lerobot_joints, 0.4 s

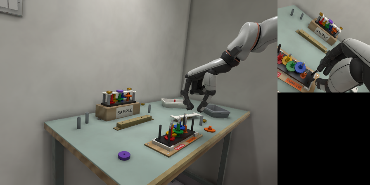R joints -14 -15 120 13 48 -53, 502 195 922, 4 3 -100, 77 64 5, 18, tips 22 47 176, 33 86 178, 8 87 178, -14 57 94, -30 55 84. Torso joints 302. Base. Camera -83 515 1065, 97 -16 -17, -15 -99 7
{"j1.pos": -13.8, "j2.pos": -14.7, "j3.pos": 119.6, "j4.pos": 12.9, "j5.pos": 47.9, "j6.pos": -52.6, "grip.pos": 13, "thumb_x.pos": 21.8, "thumb_y.pos": 46.8, "thumb_z.pos": 176.3, "index_x.pos": 33.3, "index_y.pos": 85.6, "index_z.pos": 178.1, "middle_x.pos": 8.4, "middle_y.pos": 86.5, "middle_z.pos": 178.3, "ring_x.pos": -13.6, "ring_y.pos": 56.8, "ring_z.pos": 93.6, "little_x.pos": -30.5, "little_y.pos": 55.1, "little_z.pos": 84.4, "t1.pos": 301.6, "forward.pos": 0.0, "left.pos": 0.0, "turn_left.pos": 0.0}

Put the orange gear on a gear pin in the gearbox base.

{"j1.pos": 1.4, "j2.pos": -6.3, "j3.pos": 115.3, "j4.pos": 22.0, "j5.pos": 59.9, "j6.pos": -85.7, "grip.pos": 14, "thumb_x.pos": 21.7, "thumb_y.pos": 46.7, "thumb_z.pos": 176.3, "index_x.pos": 33.3, "index_y.pos": 85.6, "index_z.pos": 178.1, "middle_x.pos": 8.4, "middle_y.pos": 86.6, "middle_z.pos": 178.3, "ring_x.pos": -13.7, "ring_y.pos": 56.7, "ring_z.pos": 93.5, "little_x.pos": -29.7, "little_y.pos": 55.2, "little_z.pos": 84.1, "t1.pos": 301.6, "forward.pos": 0.1, "left.pos": 0.0, "turn_left.pos": 0.0}
